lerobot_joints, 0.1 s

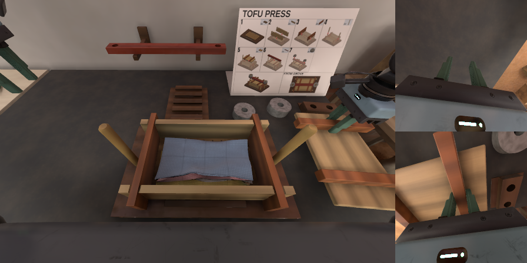R joints 133 73 -92 108 94 -94 -50, 478 -406 82, -1 0 -100, 100 -8 -1, 24. L joints 142 64 -83 93 99 -112 -60, 510 416 213, -1 -1 -100, -100 2 1, 40. Torso joints 267. Base. Head 0 55. Camera 228 0 406, 57 0 -82, 0 -100 0
{"right_j1.pos": 132.8, "right_j2.pos": 72.6, "right_j3.pos": -92.1, "right_j4.pos": 108.3, "right_j5.pos": 94.0, "right_j6.pos": -94.3, "right_j7.pos": -49.5, "right_grip.pos": 22, "left_j1.pos": 141.8, "left_j2.pos": 64.0, "left_j3.pos": -82.8, "left_j4.pos": 92.7, "left_j5.pos": 99.4, "left_j6.pos": -111.5, "left_j7.pos": -59.9, "left_grip.pos": 37, "t1.pos": 267.1, "forward.pos": 0.0, "left.pos": 0.0, "turn_left.pos": 0.0, "pan.pos": -0.1, "tilt.pos": 55.0}

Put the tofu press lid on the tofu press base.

{"right_j1.pos": 133.3, "right_j2.pos": 71.2, "right_j3.pos": -91.5, "right_j4.pos": 104.6, "right_j5.pos": 94.7, "right_j6.pos": -95.8, "right_j7.pos": -48.7, "right_grip.pos": 0, "left_j1.pos": 141.8, "left_j2.pos": 64.1, "left_j3.pos": -82.8, "left_j4.pos": 92.8, "left_j5.pos": 99.4, "left_j6.pos": -111.5, "left_j7.pos": -59.9, "left_grip.pos": 37, "t1.pos": 267.2, "forward.pos": 0.0, "left.pos": 0.0, "turn_left.pos": 0.0, "pan.pos": -0.1, "tilt.pos": 54.9}
